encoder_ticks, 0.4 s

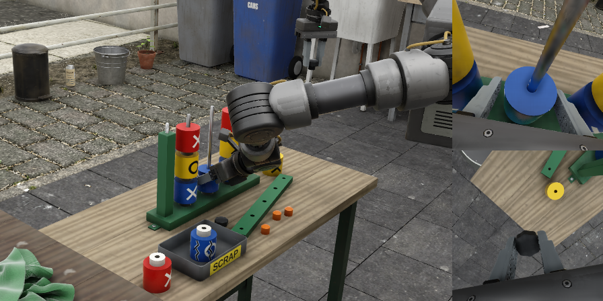R joints 134 31 -125 123 -61 25 -134, 445 -233 328, 0 0 -100, 75 66 0, 29. L joints 77 27 -125 102 5 -56 -73, 611 115 70, 78 -24 -57, -29 -96 0, 73. Torso joints 729. Base. Camera 56 1536 783, 31 -87 -38, -93 -36 6
3568,2397,624,3452,1350,2333,523,29,2919,2358,627,3213,2105,1416,1217,73,729,0,0,2048

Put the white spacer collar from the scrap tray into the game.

3568,2396,625,3453,1350,2332,525,18,2906,2410,616,3314,2196,1357,1116,73,730,0,0,2048
